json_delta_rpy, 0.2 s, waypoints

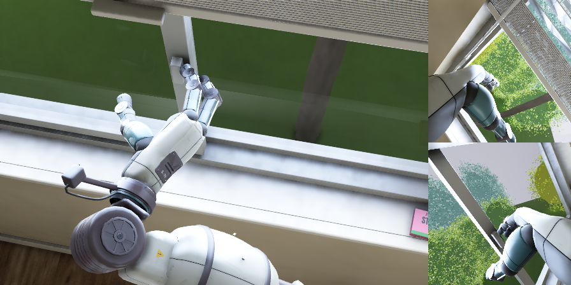R 584 -295 1508, 85 38 -36, 46 -87 17, 87, tips 21 0 153, 32 104 156, 8 110 154. L 435 160 1670, 60 -77 -23, -74 -64 21, 119, tips 21 14 152, 30 -130 154, 6 -130 154. Camera 192 -488 2358, 35 11 -93, 20 -98 -4

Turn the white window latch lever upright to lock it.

{"right": {"position": {"x": -33.8, "y": -30.4, "z": -1.0}, "rotation": {"roll": -4.8, "pitch": 1.6, "yaw": 2.4}, "grip": 0.76, "thumb": {"thumb_x": 0.1, "thumb_y": -4.3, "thumb_z": 0.0}, "index": {"index_x": 0.0, "index_y": -10.0, "index_z": 1.0}, "middle": {"middle_x": -2.0, "middle_y": 11.0, "middle_z": 0.0}}, "left": {"position": {"x": -3.5, "y": 0.9, "z": 0.9}, "rotation": {"roll": 0.0, "pitch": -0.1, "yaw": 0.0}}}
